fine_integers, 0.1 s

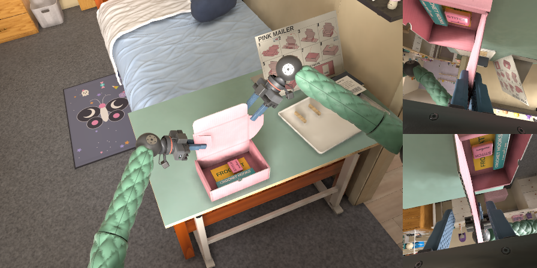R 905 -71 228, -1 71 -71, -100 -2 0, 50. L 899 129 154, -4 -90 -42, 100 -5 0, 7. Base. Camera 123 327 1129, 64 -16 -75, -36 -93 -10
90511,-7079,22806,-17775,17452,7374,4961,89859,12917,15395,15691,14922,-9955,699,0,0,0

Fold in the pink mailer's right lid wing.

90916,-11256,24113,-17474,17187,7739,6892,89853,12911,15414,15698,14916,-9960,0,-3,7,1
